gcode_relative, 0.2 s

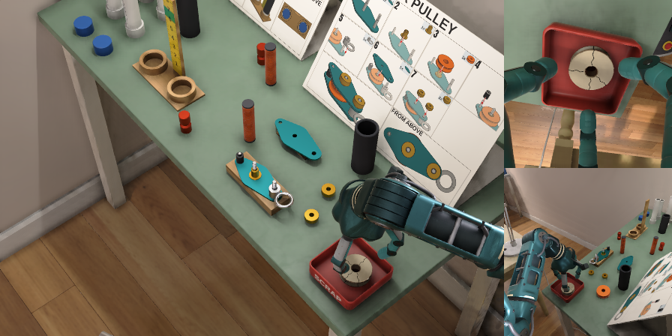R 335 85 71, 0 0 -100, -92 40 0, 66, tips 0 -41 152, 36 21 152, -36 21 152. Base. Camera -105 724 1316, 45 -41 -80, -70 -71 -3

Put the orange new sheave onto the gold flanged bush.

G91 G1 X10.6 Y-20.8 Z0.9 A0.1 B-0.1 C-6.1 S70.1
